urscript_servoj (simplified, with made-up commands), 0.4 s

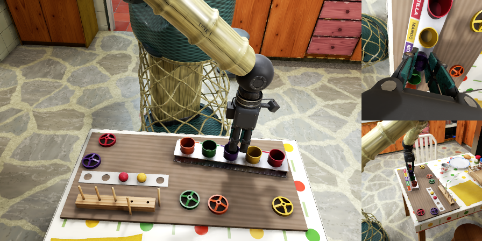R joints 126 25 40 118 -71 -49 10, 633 -87 801, 1 0 -100, 87 -49 1, 27. Torso joints 531. Camera 1096 -446 1401, -68 26 -68, 35 94 2
servoj([2.2007, 0.4412, 0.6908, 2.0567, -1.2334, -0.8542, 0.1765])
rq_move(193)
set_torso([0.531])

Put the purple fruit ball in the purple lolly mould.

servoj([2.1869, 0.4301, 0.6789, 2.0536, -1.2484, -0.8344, 0.1871])
rq_move(194)
